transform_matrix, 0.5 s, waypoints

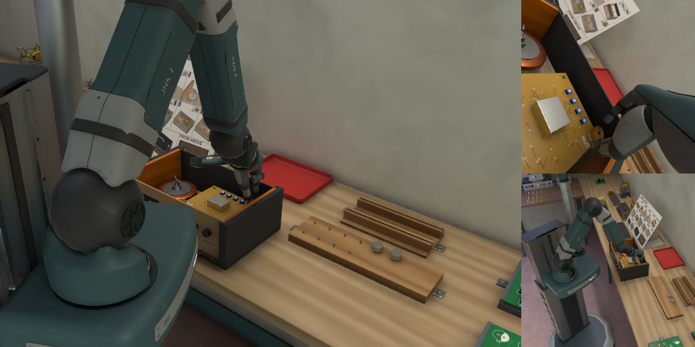R 184 491 107, 15 9 -98, 10 99 11, 19, tips 15 23 124, 15 71 125, 6 44 74. Base. Camera 334 -535 722, -11 87 -48, 99 16 5
matrix: -0.984 0.102 0.149 0.184 0.117 0.989 0.094 0.491 -0.138 0.110 -0.984 0.107; gripper: 0.019; thumb: 0.015 0.023 0.124; index: 0.015 0.071 0.125; middle: 0.006 0.044 0.074
base: 0.000 0.000 0.000

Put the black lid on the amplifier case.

matrix: -0.984 0.102 0.149 0.183 0.116 0.989 0.093 0.491 -0.138 0.109 -0.984 0.149
base: 0.000 0.000 -0.001
